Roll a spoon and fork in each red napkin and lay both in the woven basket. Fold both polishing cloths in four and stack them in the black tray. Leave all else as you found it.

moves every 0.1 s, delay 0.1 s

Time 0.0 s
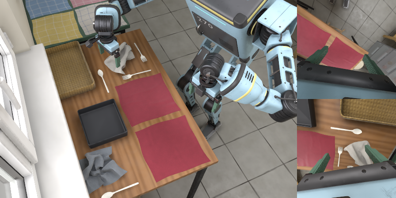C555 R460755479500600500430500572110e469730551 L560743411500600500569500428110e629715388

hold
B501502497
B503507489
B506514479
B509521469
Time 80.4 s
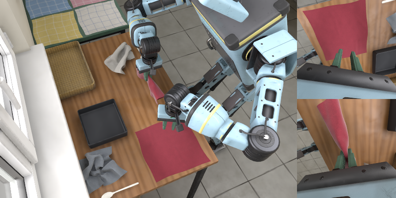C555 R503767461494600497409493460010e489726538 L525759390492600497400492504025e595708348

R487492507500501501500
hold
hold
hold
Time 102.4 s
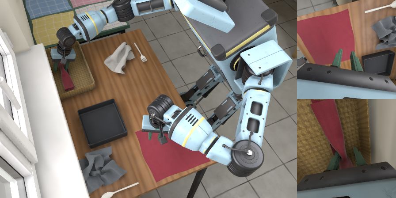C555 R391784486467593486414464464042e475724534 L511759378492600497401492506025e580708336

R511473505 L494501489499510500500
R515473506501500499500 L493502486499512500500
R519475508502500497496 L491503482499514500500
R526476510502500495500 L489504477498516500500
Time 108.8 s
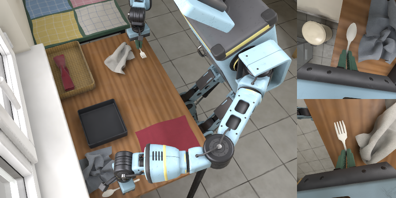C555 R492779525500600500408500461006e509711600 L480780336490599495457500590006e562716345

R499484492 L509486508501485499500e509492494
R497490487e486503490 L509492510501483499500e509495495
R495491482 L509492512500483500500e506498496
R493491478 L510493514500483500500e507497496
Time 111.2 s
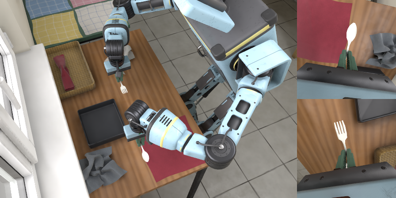C555 R470772460500600500408500461006e476725539 L497771378503600491407500464006e563715344

L500500502500498500500
R500500500
L500500500500500500500
hold
hold
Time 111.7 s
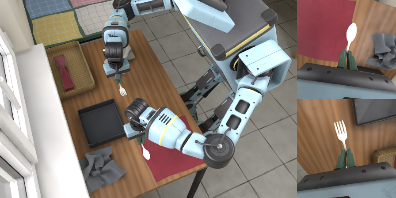C555 R469773458499600500408499461006e476725536 L497772379504599491408500461006e562715345

hold
B500501500
hold
R500500500 B499502500
hold
B499502500
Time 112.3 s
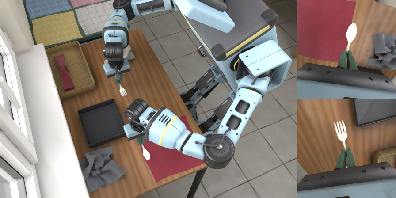C555 R470773458500600500408500461006e476725536 L497772379504599491408500461006e562715344

B499503500
B499503500
B499503500
B499504500
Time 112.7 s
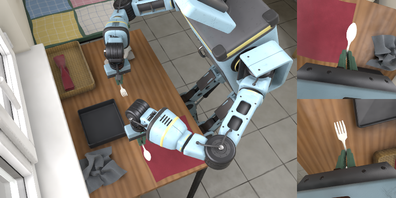C555 R471773457500600500408499461006e477725535 L498772378504599491408500461006e563715344

B499504500
B499504500
B499504500
B499505500
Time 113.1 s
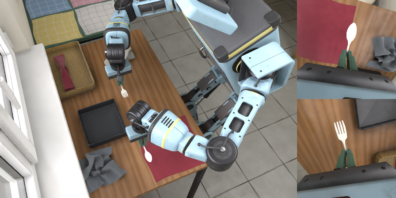C555 R472773456500600500408499461006e478725534 L499772377504599491408500461006e564715342

B499505500
B499505500
B499505499
B499505499
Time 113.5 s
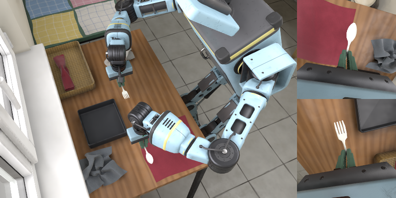C555 R473773454500600500408499461006e479725532 L501772375504599491408500461006e565715340

B498505500
B498505500
B499505500
B499505500
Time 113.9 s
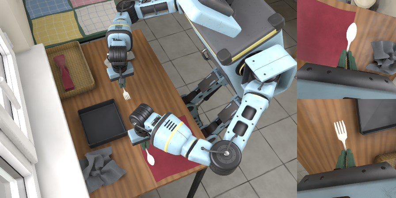C555 R474773453500600500408499461006e481725531 L502772373504599491408500462006e566715339

B499505500
B498505500
B498506500
B499506500
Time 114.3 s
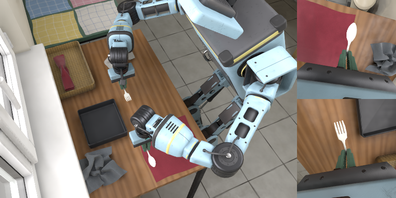C555 R476773451500600500408500461006e482725529 L503772372504599491408500462006e568715337

B499505500
B500499500
hold
hold
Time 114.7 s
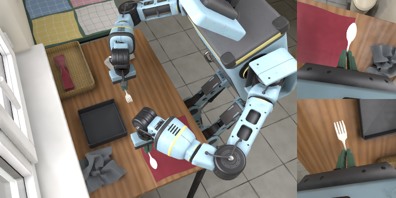C555 R477773449499600500408499461006e483725527 L504772370504600491408500462006e569715336

hold
hold
hold
hold
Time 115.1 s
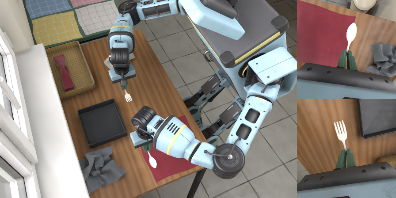C555 R476773450500600500408499461006e483725528 L504772371504599491408500462006e568715336

hold
hold
hold
hold
